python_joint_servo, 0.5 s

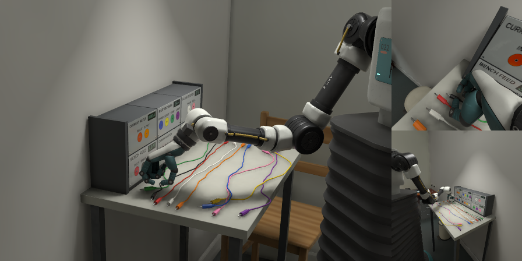R joints 21 8 82 5 -60 33, 588 -278 35, 17 29 -94, 89 -46 2, 7, tips 17 31 106, 18 61 107, 6 44 74, -10 40 66, -21 39 59. Torso joints 439. Base. Camera 923 994 621, -32 -90 -30, -95 33 2
arm.servo_j([0.360, 0.132, 1.428, 0.088, -1.051, 0.582])
arm.gripper.move(0.007)
arm.move_thumb(0.017, 0.031, 0.106)
arm.move_index(0.018, 0.061, 0.107)
arm.move_middle(0.006, 0.044, 0.074)
arm.move_ring(-0.010, 0.040, 0.066)
arm.move_little(-0.021, 0.039, 0.059)
torso.move(0.439)
base.move(0.000, 0.000, 0.000)

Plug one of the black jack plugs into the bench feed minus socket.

arm.servo_j([0.359, 0.121, 1.391, 0.063, -1.008, 0.627])
arm.gripper.move(0.008)
arm.move_index(0.017, 0.063, 0.108)
